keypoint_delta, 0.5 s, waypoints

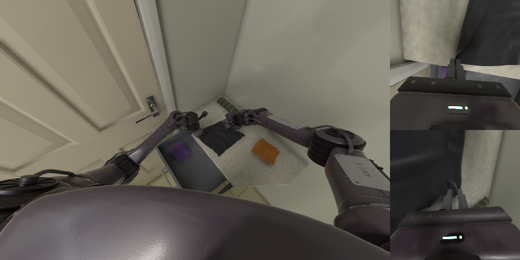R 198 704 510, -34 82 47, -48 -58 66, 13. L 4 697 432, 10 95 29, 61 17 -77, 2. Base. Head 9 57. Camera 1531, 0 84 54, 100 0 0

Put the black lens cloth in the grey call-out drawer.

R500505501498498503502504497 L500500500503501496497499503 B500500500
